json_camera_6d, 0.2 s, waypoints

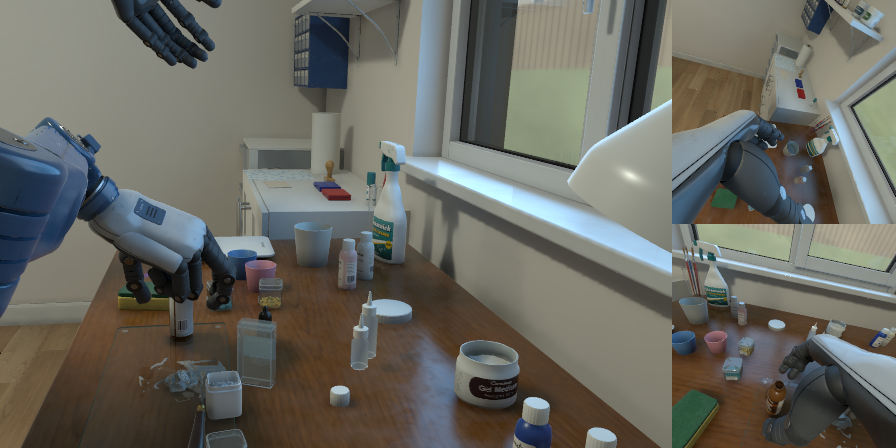R -239 104 927, -3 80 60, 100 1 3, 85, tips 21 13 177, 34 120 179, 9 119 178, -14 57 93, -31 56 84. L -221 -342 1043, 79 60 12, 28 -19 -94, 136, tips 21 15 175, 30 -148 177, 6 -149 178, -18 -150 173, -40 -147 146. Camera 397, 4 -97 -23
{"right": {"position": [-0.239, 0.104, 0.927], "rotation": [-0.021, -0.604, 0.796, 0.999, 0.010, 0.035], "gripper": 0.085, "thumb": [0.021, 0.013, 0.177], "index": [0.034, 0.120, 0.179], "middle": [0.009, 0.119, 0.178], "ring": [-0.014, 0.057, 0.093], "little": [-0.031, 0.056, 0.084]}, "left": {"position": [-0.221, -0.342, 1.043], "rotation": [0.544, -0.776, 0.318, 0.281, -0.188, -0.941], "gripper": 0.136, "thumb": [0.021, 0.015, 0.175], "index": [0.030, -0.148, 0.177], "middle": [0.006, -0.149, 0.178], "ring": [-0.018, -0.150, 0.173], "little": [-0.040, -0.147, 0.146]}}

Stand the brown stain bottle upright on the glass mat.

{"right": {"position": [-0.237, 0.077, 0.909], "rotation": [-0.019, -0.599, 0.800, 0.999, 0.025, 0.042], "gripper": 0.085, "thumb": [0.021, 0.013, 0.177], "index": [0.034, 0.120, 0.179], "middle": [0.009, 0.119, 0.178], "ring": [-0.014, 0.057, 0.093], "little": [-0.030, 0.056, 0.084]}, "left": {"position": [-0.221, -0.342, 1.043], "rotation": [0.544, -0.777, 0.317, 0.281, -0.188, -0.941], "gripper": 0.136, "thumb": [0.021, 0.015, 0.175], "index": [0.030, -0.148, 0.177], "middle": [0.006, -0.149, 0.178], "ring": [-0.018, -0.150, 0.173], "little": [-0.040, -0.147, 0.146]}}
